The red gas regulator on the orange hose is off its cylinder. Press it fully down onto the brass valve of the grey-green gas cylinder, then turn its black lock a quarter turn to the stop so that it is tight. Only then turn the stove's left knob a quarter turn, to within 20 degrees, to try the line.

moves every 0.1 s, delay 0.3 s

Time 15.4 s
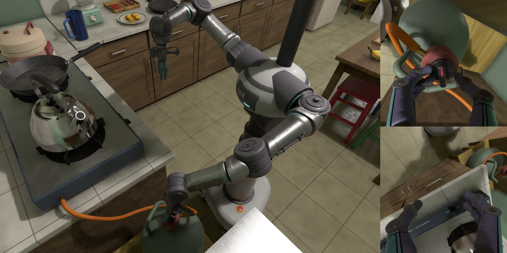C546 R475630447496597478529480406050t500467596i508529597m492529597e511591500 L487691334484599493446486417025t500519596i508481596m492484597e544628348

R494511497489508501500t500508499i500496499m500496499 L500501500502488501500t500497501i500504501m500503501
R492514496486510501500t500505499 L500501500501489501500t500495500i500505500m500505500
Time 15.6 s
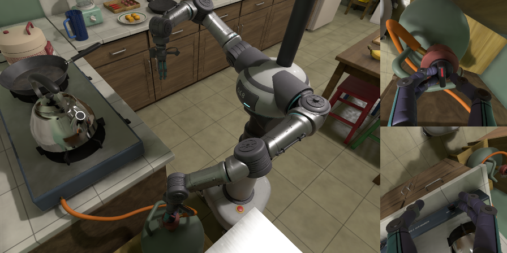C546 R475630447495597477528480406039t500471597i508521597m492521597e513587498 L487691334484599493447486416015t500513595i508487596m492488595e545628348

R491514495486511502500t500506500 Lt500495500i500506500m500506500
R491515495486512502500t500502500 Lt500495500i500506500m500504500
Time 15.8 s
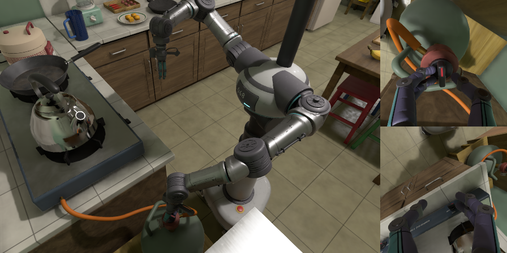C546 R474631446493596472524475406033t500475597i508520597m492520597e513589500 L487691334484599494453487413018t500515596i508485597m492486597e544629348

R491515495486512502500t500512497i500491498m500491498 Lt500495500i500502500m500501500
R492515495486511502500t500502500i500499500m500499500 Lt500495500i500501499m500500499
